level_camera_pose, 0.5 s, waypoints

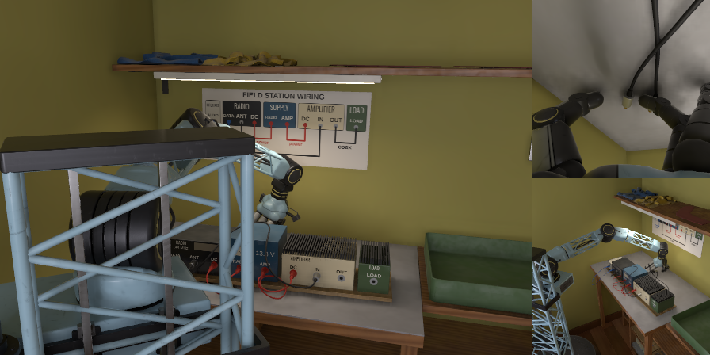R -2 621 1632, -27 95 17, -59 -2 -81, 56, tips 0 -41 164, 30 125 156, 0 39 166, -30 125 157. Base. Camera 636, 0 24 97, 100 -1 0
R500655658473595517441498419056t500500500i500500500m500500500r500500500 B500500500

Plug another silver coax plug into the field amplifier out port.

R498655655473595517441498419056r500501499
